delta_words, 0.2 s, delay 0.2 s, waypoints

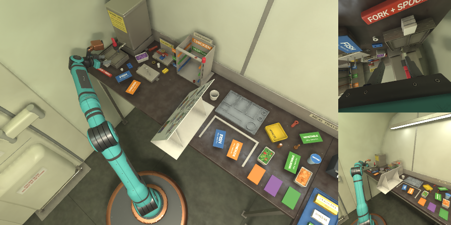R -498 1037 977, 52 56 64, -76 -4 65, 56. Base. Camera 2041, -6 88 47, 100 6 0

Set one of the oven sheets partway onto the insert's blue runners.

R left 40 down 19 away 42 cw 1 tipright 3 B500500500
